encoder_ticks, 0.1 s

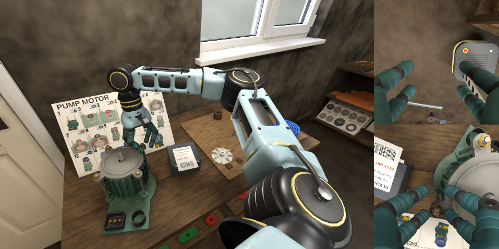R joints 105 54 -99 92 106 -99 -40, 472 -267 193, -16 3 -99, 19 98 0, 18, tips 18 -17 131, 19 17 131, -19 17 131, -19 -17 131. L joints 129 102 -101 128 -79 115 -60, 303 400 241, 0 0 -100, 0 -100 0, 56, tips 19 36 131, 19 -36 131, -19 -37 131, -19 36 131. Torso joints 621. Base. Head -49 37. Camera 109 -65 574, 52 -60 -61, -76 -65 0
3241,2658,922,3098,3256,924,1590,18,18,-17,131,19,17,131,-19,17,131,-19,-17,131,3511,3210,898,3508,1151,3360,1361,56,19,36,131,19,-36,131,-19,-37,131,-19,36,131,621,0,0,2048,1486,2475

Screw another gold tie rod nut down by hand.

3234,2642,930,3108,3193,883,1155,18,18,-17,131,19,17,131,-19,17,131,-19,-17,131,3511,3211,897,3508,1150,3359,1361,56,19,36,131,19,-37,131,-19,-37,131,-19,36,131,621,0,0,2048,1488,2474
